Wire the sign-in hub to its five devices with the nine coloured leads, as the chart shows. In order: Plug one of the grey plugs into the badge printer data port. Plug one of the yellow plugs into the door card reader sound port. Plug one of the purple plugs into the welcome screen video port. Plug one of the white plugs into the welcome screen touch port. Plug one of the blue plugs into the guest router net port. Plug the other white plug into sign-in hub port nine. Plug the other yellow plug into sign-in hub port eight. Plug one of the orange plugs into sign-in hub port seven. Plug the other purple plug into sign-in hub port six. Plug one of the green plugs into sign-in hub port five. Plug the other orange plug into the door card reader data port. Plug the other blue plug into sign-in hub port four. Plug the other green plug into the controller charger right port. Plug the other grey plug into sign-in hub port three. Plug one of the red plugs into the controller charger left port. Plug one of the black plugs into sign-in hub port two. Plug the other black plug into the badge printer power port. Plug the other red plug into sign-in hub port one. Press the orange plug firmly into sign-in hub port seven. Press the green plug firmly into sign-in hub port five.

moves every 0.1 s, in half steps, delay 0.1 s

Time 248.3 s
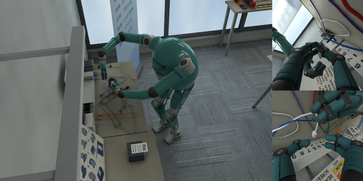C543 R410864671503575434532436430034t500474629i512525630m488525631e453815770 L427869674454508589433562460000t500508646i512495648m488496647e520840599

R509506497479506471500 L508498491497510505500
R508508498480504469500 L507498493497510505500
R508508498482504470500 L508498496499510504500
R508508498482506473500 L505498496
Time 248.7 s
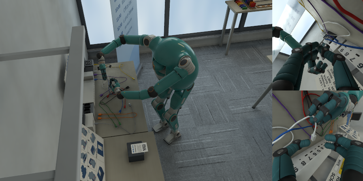C543 R412865670517561423513421440034t500474629i512525630m488525631e455823769 L429869672461509591428559463000t500508646i512495648m488496647e519838598

R506508499484506474500 L503498499500502500500
R502508501484504477500
R500508500485504480500
R500508500488504482500e503520492
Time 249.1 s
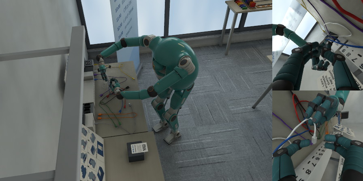C543 R414866670524546415494413451034t500474629i512525630m488525631e457831767 L429868672463508593427558465000t500508646i512495648m488496647e518838599

R502506501490502486500
hold
hold
R501502498
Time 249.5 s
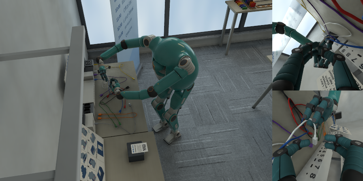C543 R414867670527537411485411458034t500474629i512525630m488525631e458834766 L429869672463508593427558465000t500507646i512495648m488496647e518838599

hold
hold
hold
hold
R500504500495500494500t500503500m500499500
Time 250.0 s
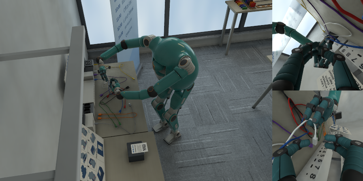C543 R414867670527538411485411457034t500474629i512525630m488525631e458834766 L429869672463508593427558465000t500507646i512495648m488496647e518838599

R501508498489500488500t500505499i500498499m500497499
R501510498487500484500t500502500i500499500m500499500
R504508498487500484500t500503499i500498499m500498499
R504508498487500486500t500505498i500496499m500496499
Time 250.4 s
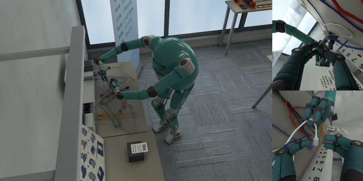C543 R414869670530528409476410464029t500477629i512524630m488523630e459838764 L429869672463508593427559465000t500507646i512495648m488496647e518838599

R502510497489500488500t500506497i500495498m500495498
R503506492491500492500t500498501i500500501m500500501
R505504486i500501502
R506502485t500495503
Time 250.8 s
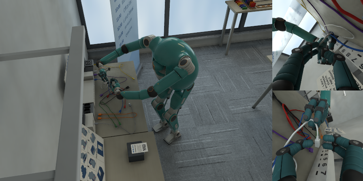C543 R415870668533519407470409471024t500480628i512521629m488520630e460843760 L429869672463508593427559465000t500508646i512495648m488496647e518838599

R506504485t500497502
Rt500498501
hold
hold
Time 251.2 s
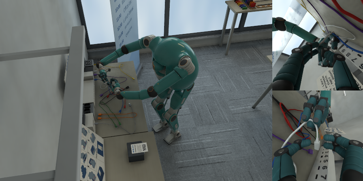C543 R416871666533519407470409471029t500475630i512522631m488522631e459844759 L429869672463508593427558465000t500508646i512495648m488496647e518838599

hold
Rt500501500
hold
hold
R504500498495502497500t500506499i500495500m500495500
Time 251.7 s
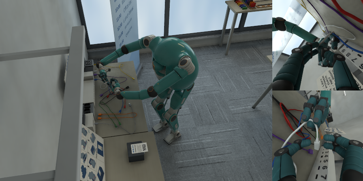C543 R416871666533519407470409470029t500476630i512522631m488522631e460844759 L429869672463508593427558465000t500508646i512495648m488496647e518838599

R504502498492504494500
R503502499493504495500i500495500m500495500
Rt500503500i500495500m500495500
R501500498t500503500i500495500m500495500
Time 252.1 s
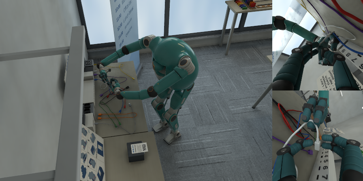C543 R416871666531515406468409474019t500481629i512517631m488517631e461845759 L429869672463508593427558465000t500508646i512495648m488496647e518838599

Rt500503500i500495500m500495500
Rt500504500i500495500m500495500
Rt500504500i500495500m500495500
Rt500499500i500495500m500499500
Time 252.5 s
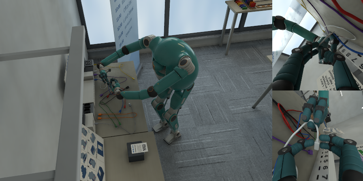C543 R416871666531515406468409474010t500484630i512511631m488511631e461846759 L429869672463508593427558465000t500508646i512495648m488496647e518838599

Rt500501499i500499499m500499499
Rt500504498i500497498m500496498
Rt500508496i500496497m500494497
Rt500508496i500494497m500493497
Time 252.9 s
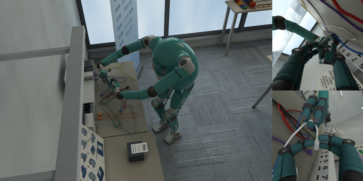C543 R416871666531515406467409474008t500484630i512509631m488510631e461846759 L429869672463508593427558465000t500508646i512495648m488496647e518838599

Rt500508496 Lt500496497i500502498m500502498
Lt500508499i500491499m500490499
Lt500515499i500483499m500483499
Ri500494497 Lt500517500i500482500m500481500
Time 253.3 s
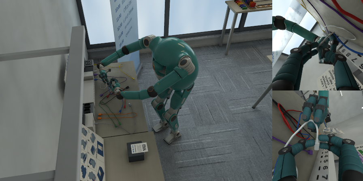C543 R416871666531515406467409474007t500486629i512509631m488510631e461846759 L429869672463508593427558465002t500511645i512492646m488492646e518838599

Lm500488500
Lt500504500i500495500m500495500
hold
L499500497
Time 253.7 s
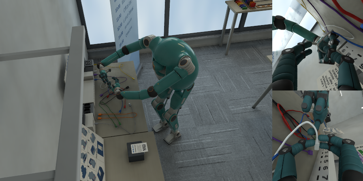C543 R416871666531515406467409475006t500486629i512509631m488510631e461846759 L429868672463508593427558465030t500525645i512477647m488477646e518838599

L502500490
L505502479
L507502476
L507500476
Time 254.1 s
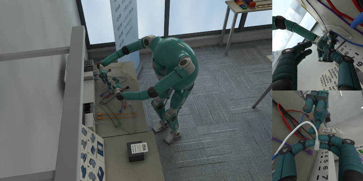C543 R416871666531515406467409475006t500486629i512509631m488510631e461846759 L430869669463508592427558465030t500524645i512477646m488477646e519838597

L507500473
L508500474
L507500476
R499500502502498501500 L505500475499500502500
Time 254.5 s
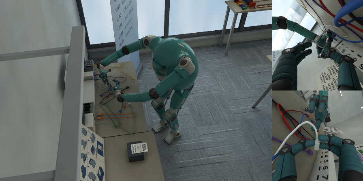C543 R416871666531515406467409475006t500486629i512509631m488510631e461846759 L432869663463508592427558465030t500524645i512477646m488477646e521838593

R498498510513494509500 L509494470494504508500
R496496519525488517500 L515486461487506515500
R494496523531484522500 L520480458484508520500
R494500520536484525500 L523480453481510521500
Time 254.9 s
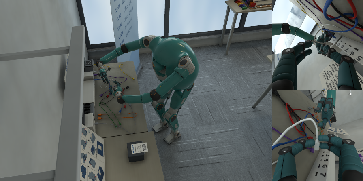C543 R416871669535529411477410462006t500486629i512509631m488510631e459841760 L434867656465511593421550464030t500524645i512477646m488477646e523836587

R492502519538486526500 L524480451480512522500
R493502517538486526500 L527480448478514524500
R493504514539488525500 L532478444477514526500
R492504512538490526500 L535476439476514527500
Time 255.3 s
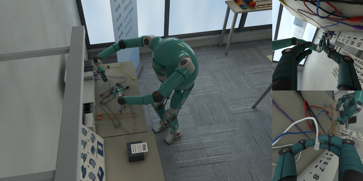C543 R414872673535559427499423437006t500486629i512509631m488510631e453830762 L440863645470520593411529465030t500524645i512477646m488477646e527831577

R493506510538490526500 L539478440477516526500
R493508510541490526500 L543476438475516526500e531456451
R492508509539492527500 L544476436473516525500e535452449
R492506509539494527500 L548476431472518527500e540454452
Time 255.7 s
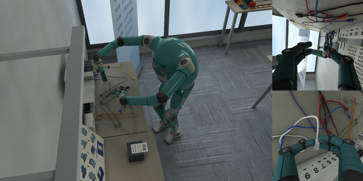C543 R412874676525583450516446418006t500486629i512509631m488510631e449821760 L448858631475532591404504472030t500524645i512477646m488477646e533822566

R493510507538496526500 L552480432472518527500e545458456
R490508508538496526500 L555476431473518525500
R492512509539498527500 L560480432473518525500
R490510508539500527500 L561478430471520524500
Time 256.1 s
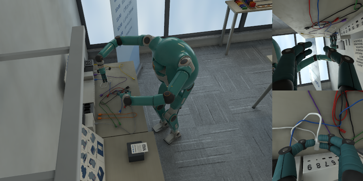C543 R410877678508597478527476407006t500486629i512509631m488510631e446816756 L460854616479546586403480487030t500524645i512477646m488477646e543813556

R490512508539500527500 L563480430471520521500
R487516508538500526500 L568482430471518521500
R480520508528502519500 L570484431471518521500
R474522509518502513500 L571484433472520519500
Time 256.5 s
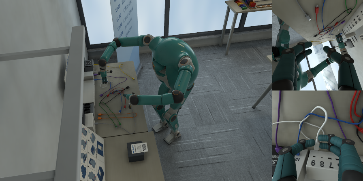C543 R407880680489599505528508404006t500486629i512509631m488510631e442816748 L475850600481560577408462506030t500524645i512477646m488477646e557804548

R464528507 L573486434471520517500e567458484
R455528498 L574486435471518514500
R456520496e495504475 L575486438472518512500
R465512495 L575486440470518511500
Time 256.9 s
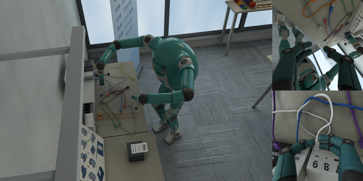C543 R398885681486598511527514405006t500486629i512509631m488510631e441819742 L490847585482574565416454528030t500524645i512477646m488477646e573795544

R480506498 L577488442472518509500
R494504498 L576488443471518507500
L575486448471516507500
L575486452472516505500
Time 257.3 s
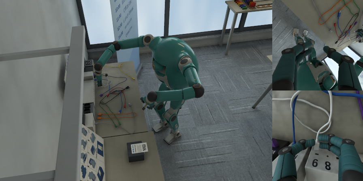C543 R395887680486598511527514405006t500486629i512509631m488510631e441819739 L507844571483585550424457549030t500524645i512477646m488477646e589788544

L574488454472516502500
L572488455473516501500
L572486460475514497500
L569486463476514496500
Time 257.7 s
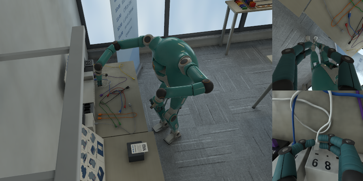C543 R395887680485598511527514405006t500486629i512509631m488510631e441819739 L523842561486593533432466565030t500524645i512477646m488477646e604781547

L566486468476514496500
L564486471477512494500
L559484475477512494500
L555484477480512494500
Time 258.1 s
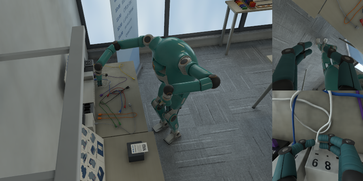C543 R395887680485598511527514405006t500486629i512509631m488510631e441819739 L538839553491598517438481576030t500524645i512477646m488477646e615776553

L551486479483510493500
L544488482486508493500
L526492491491504496500
L507496497
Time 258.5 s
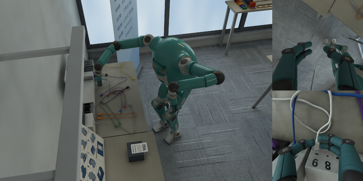C543 R395886680485598511527514405006t500486629i512509631m488510631e441819739 L548836549496600505443493582030t500524645i512477646m488477646e623772558

hold
hold
L500500500
hold
R500500500499500502500
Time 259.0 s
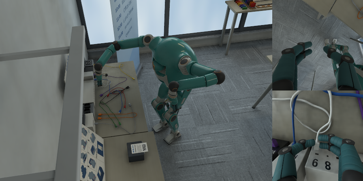C543 R395887680485598511527514405006t500486629i512509631m488510631e441819739 L548836549496600505443494582030t500524645i512477646m488477646e624772558

R494500498487502501500
R490498498476504500500
R491498499480504501500
hold
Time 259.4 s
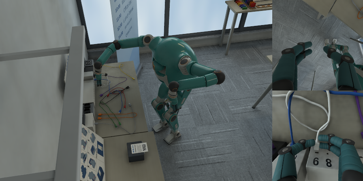C543 R393886680485599500525504403006t500486629i512509631m488510631e442819742 L548836549496600505443494582030t500524645i512477646m488477646e624772558

hold
hold
hold
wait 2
R497496498499500497500t500508496i500493496m500492496
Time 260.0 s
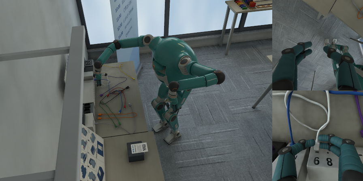C543 R393886680485599499524503403006t500486629i512509631m488510631e442819744 L548836549496600505443494582030t500524645i512477646m488477646e624772558

R494494498t500511494i500491495m500490494
R493498500
R493502500t500511494i500490495m500489494
R494504498
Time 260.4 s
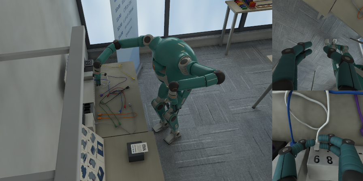C543 R392886680486599499524502403006t500486629i512509631m488510631e442819743 L548836549496600505443494582030t500524645i512477646m488477646e624772558

R494504498
R494502498
R493498500
R493494500
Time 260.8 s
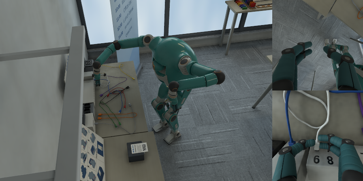C543 R391886679486599499524502403006t500486629i512508631m488510631e442819742 L548836549496600505443494582030t500524645i512477646m488477646e624772558

R491494499
R487496498
R484496499
R481498496
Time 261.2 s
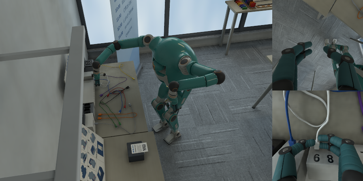C543 R390886679486599499524502403006t500486629i512508631m488510631e441819741 L548836549496600505443494582030t500524645i512477646m488477646e624772558

R478498497
hold
hold
hold
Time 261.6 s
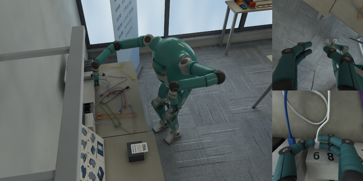C543 R388886679486599499524502403006t500486629i512508631m488510631e441819739 L548836549496600505443494582030t500524645i512477646m488477646e624772558

hold
hold
R494498501494502508500
R496498499491502516500
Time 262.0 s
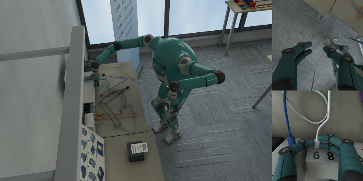C543 R388886679486599499524502403006t500486629i512508631m488510631e441819739 L548836549496600505443494582030t500524645i512477646m488477646e624772558

R491498499494502513500
R487498498
R480496498
R475496497
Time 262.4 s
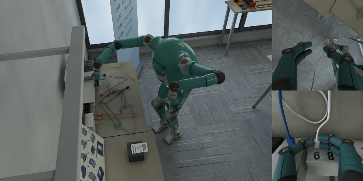C543 R388886679479598495523500403006t500486629i512508631m488510631e442819743 L548836549496600505443494582030t500524645i512477646m488477646e624772558

hold
hold
hold
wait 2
R488496499t500511494i500491495m500490495
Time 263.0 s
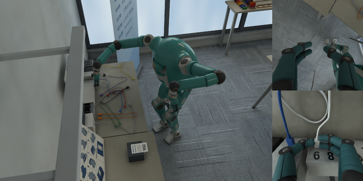C543 R387886679479598495523500403006t500486629i512509631m488510631e442820743 L549836549496600505443494582030t500524645i512477646m488477646e624772558

R499496502t500505497i500498497m500497497
R500496500t500498500i500506499m500505499
Rt500495500i500509499m500507499
R500496500i500508500m500507499
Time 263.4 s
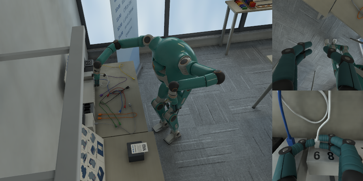C543 R388886679478597495523500403008t500486629i512511630m488512631e442819744 L548836549496600505443494582030t500524645i512477646m488477646e624772558

R503498499t500496500
R506494502t500499500m500502500
R509484501t500499500m500502500
R518472503
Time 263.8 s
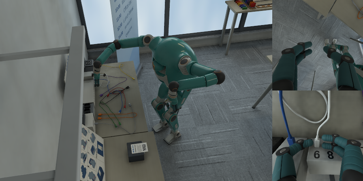C543 R388885679478597495523500403020t500481629i512518630m488518630e442819744 L548836549496600505443494582030t500524645i512477646m488477646e624772558

R527460504502500497500
R531456504505500486500
R528456505504500476500
R527460504504500476500
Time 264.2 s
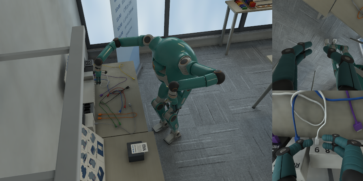C543 R393877680482598496523501403021t500480629i512518630m488519630e442815747 L548836549496600505443494582030t500524645i512477646m488477646e624772558

R523466502504500481500
R513482502504500488500
hold
hold
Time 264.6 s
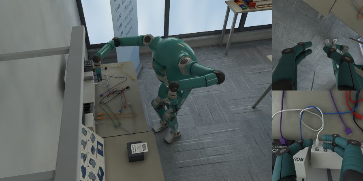C543 R398870680496600499523500403021t500480629i512518630m488519630e441812745 L548836549496600505443494582030t500524645i512477646m488477646e624772558

R500500500
B500501499
B500505490
B499512474
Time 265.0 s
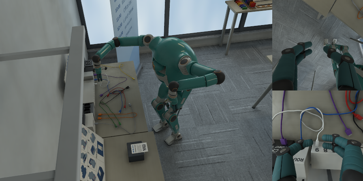C543 R399871681497600499523500403021t500480629i512518630m488519630e441812745 L548836549496600505444494582030t500524645i512477646m488477646e624772558

B499519456
B499525444
B499528439
B499528441
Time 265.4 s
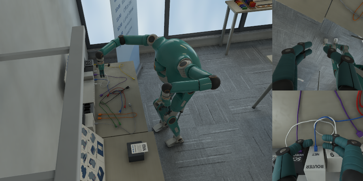C543 R405870697497600500509500400021t500480629i512518630m488519630e454812753 L535836545497600505456494589030t500524645i512477646m488477646e613772546

B500523449
B500517463
L498500503498500499500 B500508480
hold
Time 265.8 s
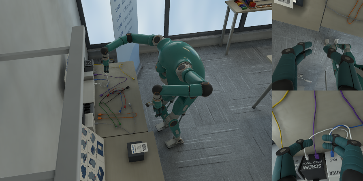C543 R414870711497600500495500400021t500480629i512518630m488519630e472812761 L521836542498600506468494595030t500524645i512477646m488477646e597772532

hold
hold
hold
hold
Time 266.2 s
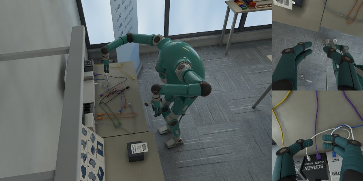C543 R414871712497600500495500400021t500480629i512518630m488519630e473812761 L521836543498600505469495595030t500524645i512477646m488477646e596772531

hold
hold
R527500497500482500500
R553500493500460500500
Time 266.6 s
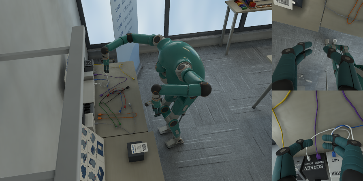C543 R415871711497600500496500400021t500480629i512518630m488519630e473812761 L521836543498600505469495595030t500524645i512477646m488477646e596772531

R568500494498442499500
R572500491498428499500
R572500491498420499500
R567502491498418499500
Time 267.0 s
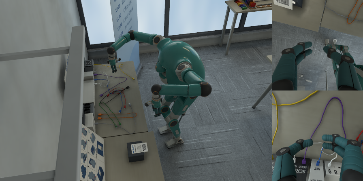C543 R430871709496600499543501410021t500480629i512518630m488519630e478811769 L521836543498600505469495595030t500524645i512477646m488477646e596772531

R563502493497418498500
R561502493497418498500
R559502492497418498500
R559504492497418498500
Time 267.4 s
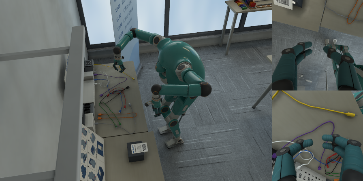C543 R444871707497600496588501452021t500480629i512518630m488519630e483808775 L521836543498600505469495595030t500524645i512477646m488477646e596772531

R559504492497418498500
R559508492497418498500e511484512
R562512492499418497500
R565518491499418497500
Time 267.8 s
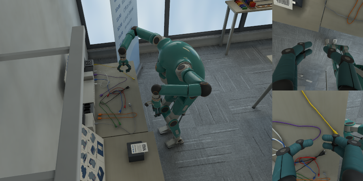C543 R457873706500600494599501512021t500480629i512518630m488519630e486805778 L521836543498600505469495595030t500524645i512477646m488477646e596772531

R565528491498422496500
R561534493497432498500
R548532494498450499500
R532526496499468497500
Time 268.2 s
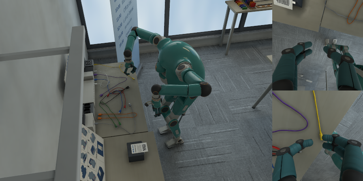C543 R471879704504600494578501562021t500480629i512518630m488519630e487807779 L521836543498600505469495595030t500524645i512477646m488477646e596772531

R516516499499484497500
hold
R500500500
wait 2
R498530496500504500500
